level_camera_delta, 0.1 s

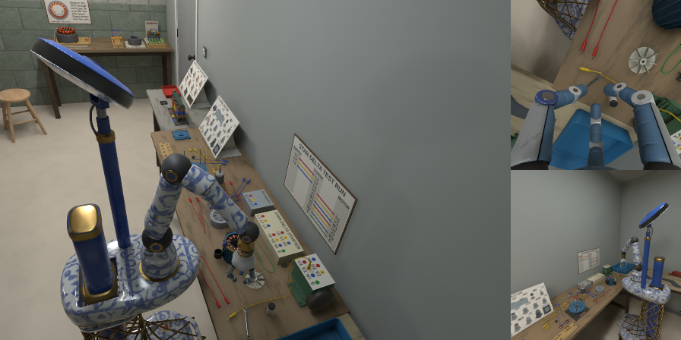R 69 1098 789, -2 100 -1, 91 2 42, 29, tips 0 -23 146, 19 11 146, -20 11 147. Base. Camera 1302, 7 59 80, 99 -11 0

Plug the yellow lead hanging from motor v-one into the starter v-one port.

R497521489500532499501t500500500i500500500m500500500
